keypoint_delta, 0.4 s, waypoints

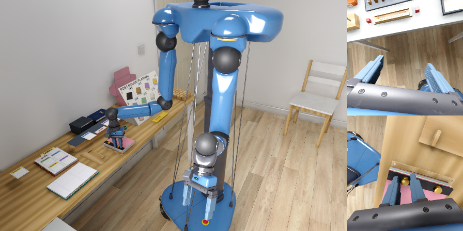R -374 874 1136, 0 100 0, -100 0 6, 25. L 54 674 516, -16 89 -43, -65 23 72, 94. Base. Camera 919, -2 51 86, 100 4 0

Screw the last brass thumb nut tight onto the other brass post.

R500500500487501535513501466 L500500500
